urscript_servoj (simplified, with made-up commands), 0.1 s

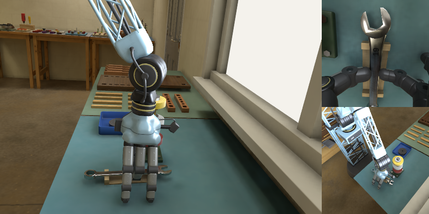R joints 8 38 -5 110 3 37 71, 649 -128 22, -8 -1 -100, 9 -100 0, 12, tips 0 -19 159, 30 95 176, 0 16 161, -30 95 176. Torso joints 472. Camera 617 -749 441, 14 93 -34, 99 -12 8
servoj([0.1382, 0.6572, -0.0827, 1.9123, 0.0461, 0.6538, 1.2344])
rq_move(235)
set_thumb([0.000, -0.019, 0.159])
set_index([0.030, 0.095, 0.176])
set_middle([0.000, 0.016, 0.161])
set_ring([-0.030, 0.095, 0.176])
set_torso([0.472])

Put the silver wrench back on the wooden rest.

servoj([0.1374, 0.6621, -0.0831, 1.9108, 0.0454, 0.6530, 1.2352])
rq_move(233)
set_thumb([0.000, -0.020, 0.159])
set_middle([0.000, 0.017, 0.161])
